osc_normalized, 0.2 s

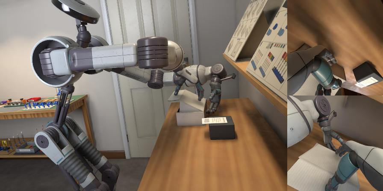R 625 195 149, -21 19 -96, 97 -6 -23, 119, tips 21 -11 152, 30 130 153, 6 130 155. L 754 181 84, -35 -92 -18, 10 -22 97, 69, tips 21 -13 153, 30 -102 155, 5 -103 155. Base. Camera 706 -1168 495, -24 94 -23, 97 22 -13

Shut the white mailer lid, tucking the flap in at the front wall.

[-0.067, 0.001, 0.090, 0.059, 0.090, -0.014, -1.00, 0.000, -0.003, -0.006, 0.000, 0.000, 0.000, 0.000, 0.000, 0.000, -0.001, 0.003, 0.019, 0.000, 0.000, 0.000, -0.16, 0.000, 0.000, 0.000, 0.000, 0.000, 0.000, 0.002, 0.011, -0.004, 0.000, 0.000, 0.000]
